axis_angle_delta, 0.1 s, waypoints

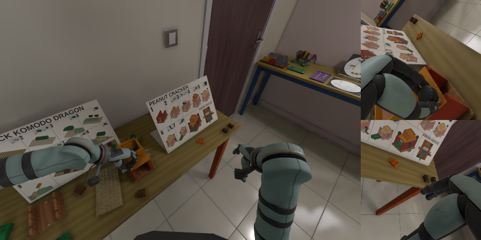R 360 -188 972, -3 0 -100, 100 0 -3, 81, tips 13 -10 103, 18 89 104, 3 90 105. L 381 216 903, 2 -3 -100, -66 75 -4, 19, tips 13 -22 104, 18 -55 105, 3 -53 105. Base. Head 2 40. Camera 120 4 1417, 71 3 -70, 4 -100 0

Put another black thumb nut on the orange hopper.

right position: 0.0 -0.1 0.0
left position: 0.0 0.0 -0.4; rotation: 0.95 0.18 0.27 0.7; gripper: 0.6; thumb: 0.1 -1.2 -0.3; index: 0.0 0.7 -0.2; middle: 0.0 0.5 -0.2
base: 0.0 0.0 0.0
